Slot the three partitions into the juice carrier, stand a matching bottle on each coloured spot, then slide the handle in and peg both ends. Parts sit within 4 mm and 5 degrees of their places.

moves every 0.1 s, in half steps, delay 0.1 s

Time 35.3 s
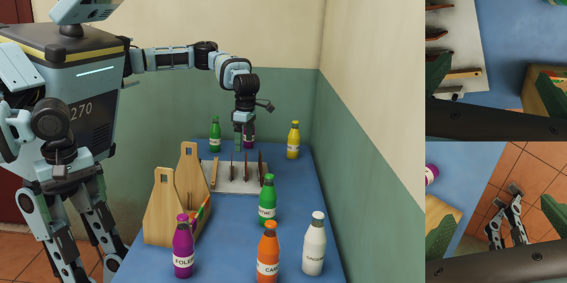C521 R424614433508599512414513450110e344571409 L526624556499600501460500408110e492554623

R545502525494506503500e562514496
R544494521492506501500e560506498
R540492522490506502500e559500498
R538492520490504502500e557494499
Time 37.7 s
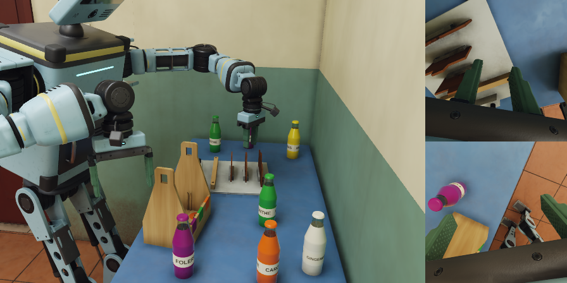C521 R446608444505599489409500458110e378568409 L533629570498600502432500427035e491557630

L526520548502540502500
L524518549502538502500e496504513
L524518549502538500500e496502513
L526518548502540500500
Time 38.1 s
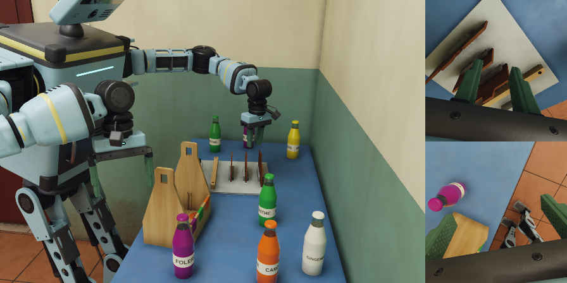C521 R446608444505599489409500458110e378568409 L539633581497600504414500450035e490560633

L524520549502540502500
L527522550502540502500
L527524550502538500500
L527526550502538500500
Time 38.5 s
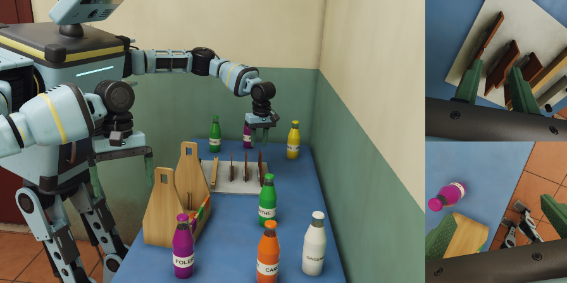C521 R446608444505599489409500458110e378568409 L545638592498600506403499478035e489562636

R500500500 L522534545504536499500
L518540534504532499500
L511536518502524500500
L505524505500514498500
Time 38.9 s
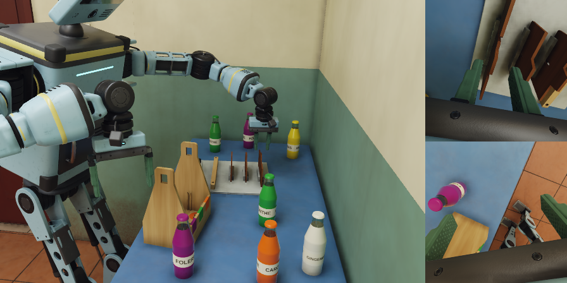C521 R446608444505599489409500458110e378568409 L549645600499600508400499503035e488566636

L500512502500506498500
hold
L500500500
hold
L500504500
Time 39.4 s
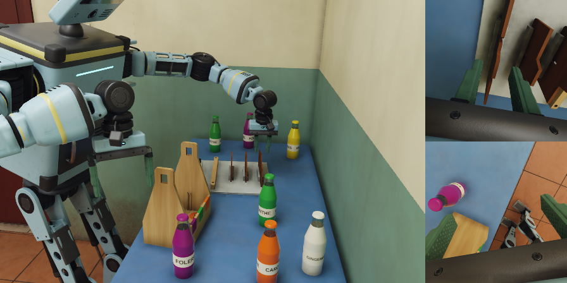C521 R446608444505599489409500458110e378568409 L549648601500600508400500507035e488567636

L500520500e503504491
L500538502e504512487
L498542502
L498536500
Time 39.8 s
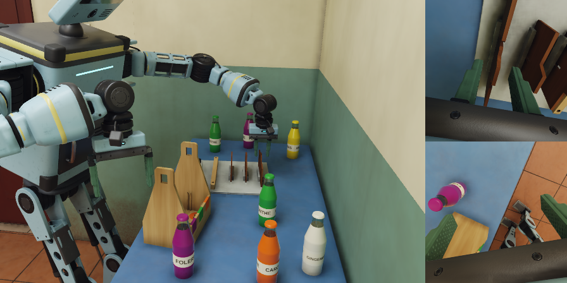C521 R446608444505599489409500458110e378568410 L549653601500600508400500507035e488568635

L500516500500500500500
L500506500
hold
L500500500
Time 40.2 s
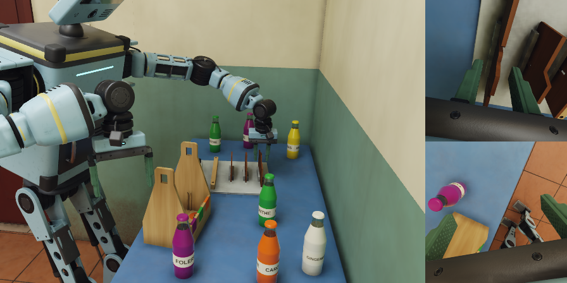C521 R446608444505599489409500458110e378568410 L549657601500600509400499507035e489571634

L500500500500500500465
hold
hold
hold
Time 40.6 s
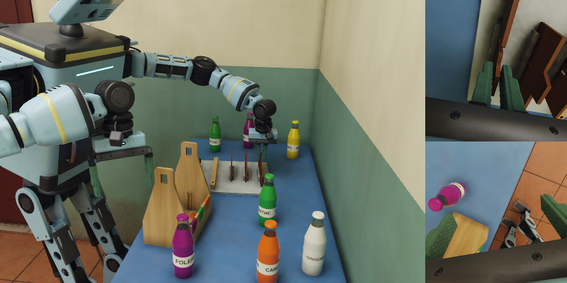C521 R446608444505599489409500458110e378568410 L549657601500600509400499507005e489571633

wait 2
L500496500
L500484500
L500470500
L497460496
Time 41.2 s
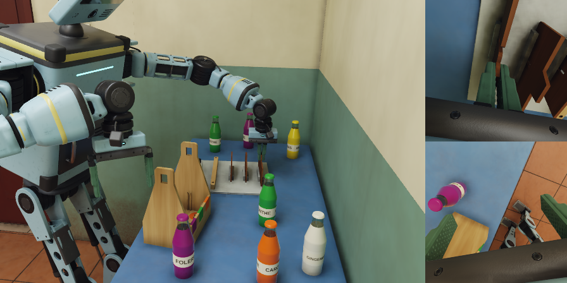C521 R446608444505599489409500458110e378568410 L549655601500600508400499507005e489570634

L494456487
L486456462
L475460437e508476485
L470464416500508500500e512476474
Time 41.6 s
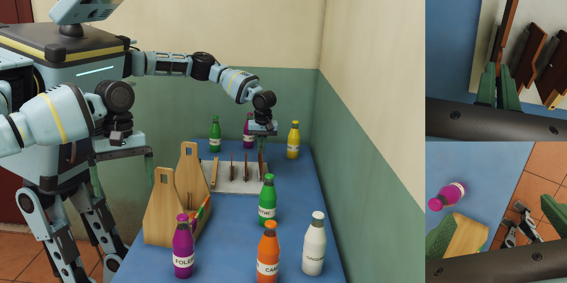C521 R446608444505599489409500458110e378568410 L547646597500600508400500507005e488566636

L466466406500514500500e513480465
L464470405500518502500e514486459
L466468404500520500500
L462474405500522500500
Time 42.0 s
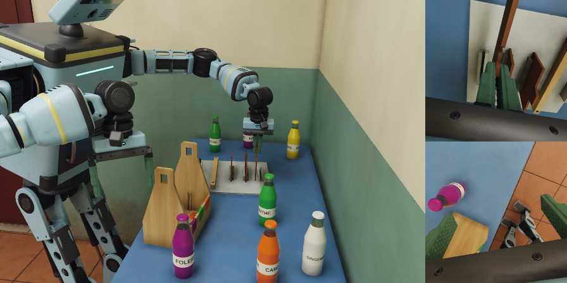C521 R446608444505599489409500458110e378568410 L541639578501600508401500516005e491561629

L462474403500522500500
L458476404500524500500e511488441
L456480406500524500500e509486442
L452480407498524500500e506490440
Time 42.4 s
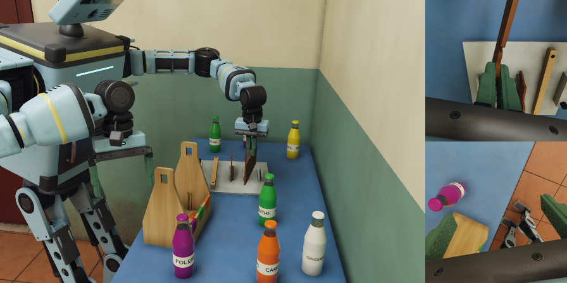C521 R446608444505599489409500458110e378568410 L532633557502600509405499532005e493559617

L448484407498524502500e502494437
L446484410500524500500e499492435
L441490413500524500500e499494435
L435492415500524500500
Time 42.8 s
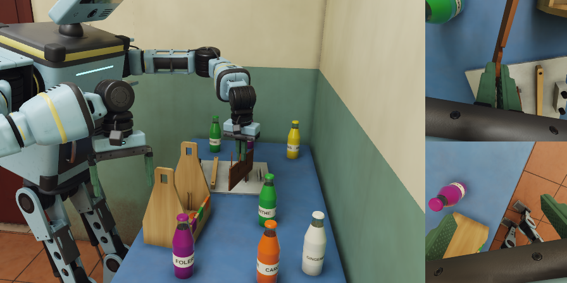C521 R446608444505599489409500458110e378568410 L521629537504600508413499549005e494557604

L432490420500522500500
L425494427498520500500
L416500435498520500500e489498447
L412504446500516500500e488496451
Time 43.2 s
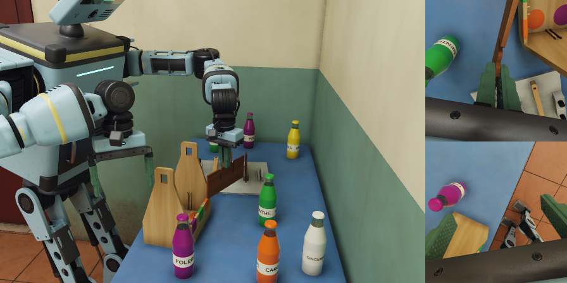C521 R446608444505599489409500458110e379568409 L506628519505600507422499563005e493557591

L405506455500510500500e489498455
L400512472e490504465
L400512486e491504473
L411514499e495504483
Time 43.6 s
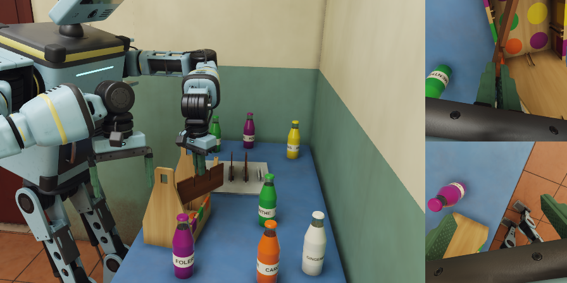C521 R446608444505599489409500458110e378568410 L486629510506600506428500569005e490557581

L428520508500498502500e498508488
L463522508500486502500
L488524504500474500500
L500522500500474500500
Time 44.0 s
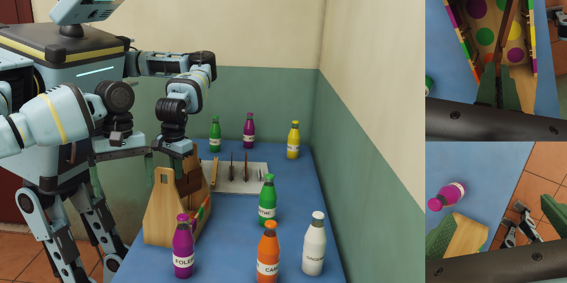C521 R446608444505599489409500458110e379568409 L471633510505600506425500566005e490558578

L502516498500482500500
L502508498500490500500
L500502500
hold
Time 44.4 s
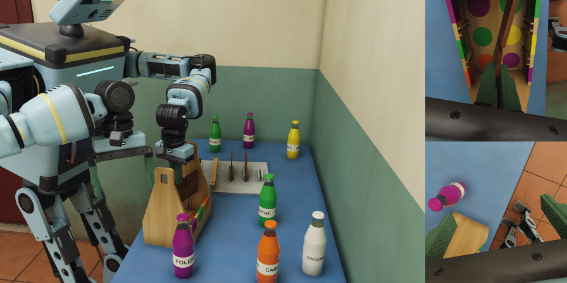C521 R446608444505599489409500458110e379568409 L471637510504600507416499554005e489561578

hold
L502500500500488500500
L502502500500474500500
L502502500500468500500
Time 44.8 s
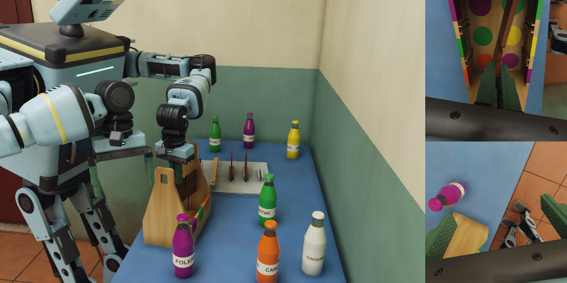C521 R446608444505599489409500458110e378568409 L471637510504600507413500549005e489561578

L502504500500466500500
L500510500500476500500
L500516500500486500500
L500522500
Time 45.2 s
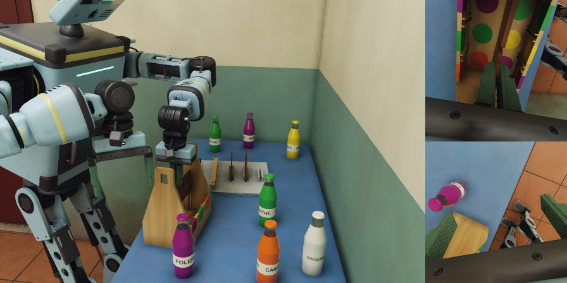C521 R446608444505599489409500458110e378568409 L471639510502600508405500530005e489563578

L500526500
L500538500e495516493
L500552500e494524491
L500558500e493532493
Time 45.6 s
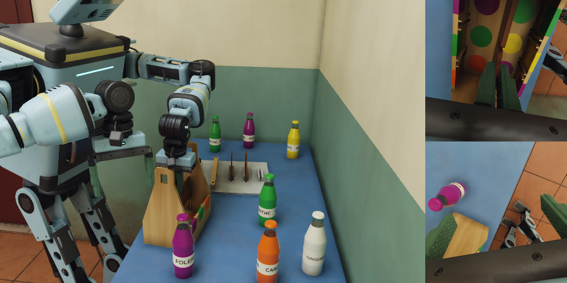C521 R446608444505599489409500458110e378568409 L471646510502600508404500528005e489566577

L500558500e493534493
L500542500500500500500
L498528500
L500512500
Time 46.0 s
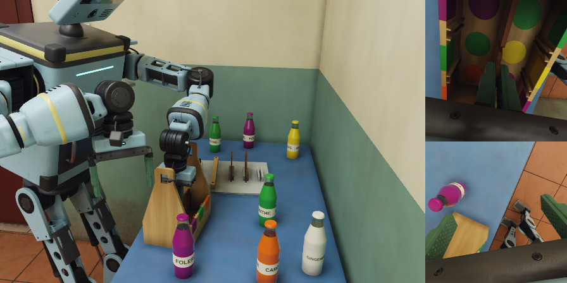C521 R446608444505599489409500458110e378568410 L471657510502600508404499528005e487572575

hold
hold
L500502500500500500530
hold
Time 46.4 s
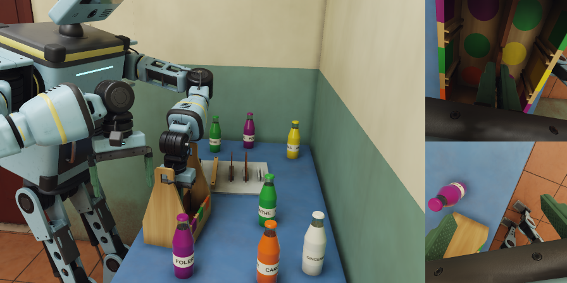C521 R446608444505599489409500458110e378568410 L471657510502600508404500528006e487573575

hold
hold
L500496500
L500484500
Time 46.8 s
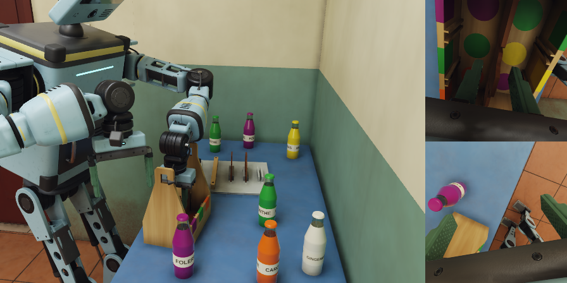C521 R446608444505599489409500458110e378568410 L471657510502600508404500529035e487574575

L502466502
L509446503
L519430503500498500500
L542426511498496500500e515452530
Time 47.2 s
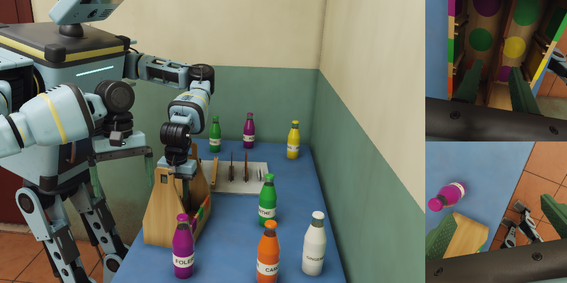C521 R446608444505599489409500458110e378568410 L472649510502600508404500528035e488570577

L567426523498496500500
L582436539498494502500
L586450553498494502500
L582464567498494500500
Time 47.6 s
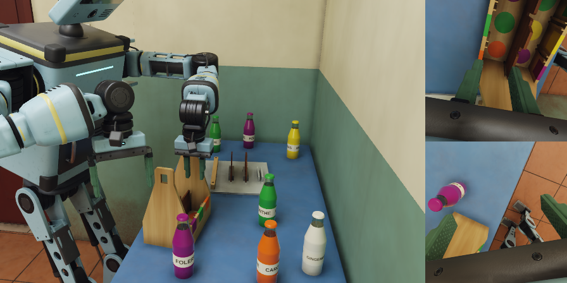C521 R446608444505599489409500458110e378568409 L487634517501600507403499524035e492561586

L574474579498494500500e510480582
L566486590498494500500e507484588
L557496598498494500500e502492595
L546510604498494500500e496502596
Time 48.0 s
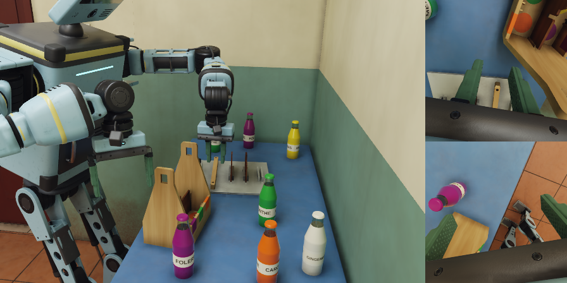C521 R446608444505599489409500458110e378568410 L502629535500600505402499520035e494556604

L539510603498494498500
L532518606500492500500
L526526607500492500500
L524530608498494500500
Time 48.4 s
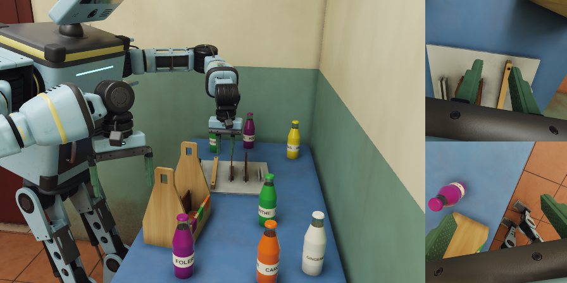C521 R446608444505599489409500458110e378568410 L510632558500600504401499515035e492558625

L519532604498494500500e467508584
L517534605498494500500e464506579
L519536604498494500500e462510573
L519540604498494500500e460514565
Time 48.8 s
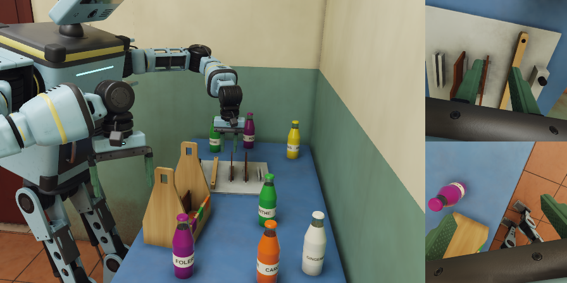C521 R446608444505599489409500458110e378568410 L514639581499600502401499511035e485560644

L520538598
L516532572500496500500
L511522543
L507512519
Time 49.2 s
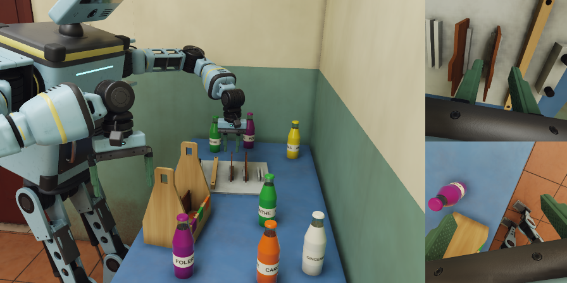C521 R446608444505599489409500458110e378568410 L518647599499600500400499507035e477563656

L503504506
L500500500
hold
L500502500
L500512500
L500526500
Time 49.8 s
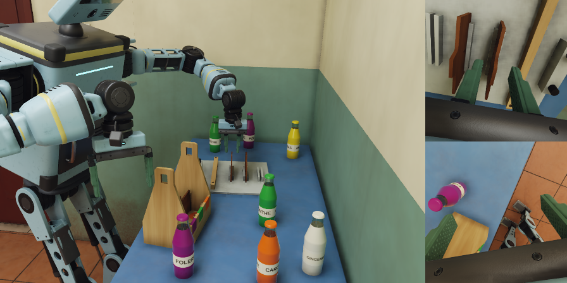C521 R446608444505599489409500458110e378568410 L519648600499600501400499507035e476563657

L500534500
L500536502
L498532502
L500522500
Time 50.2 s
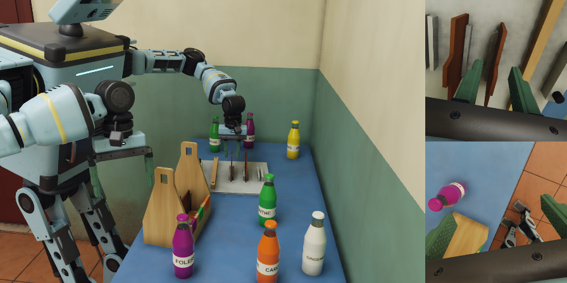C521 R446608444505599489409500458110e378568410 L519655601499600501400499507035e477566656

L500512500
hold
hold
hold
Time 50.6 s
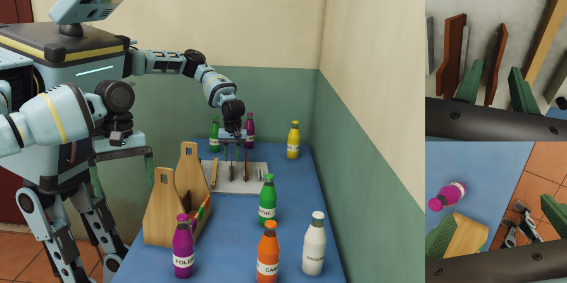C521 R446608444505599489409500458110e378568410 L519658601499600501400499507035e478567655

L500498500500500500465
hold
hold
hold
hold
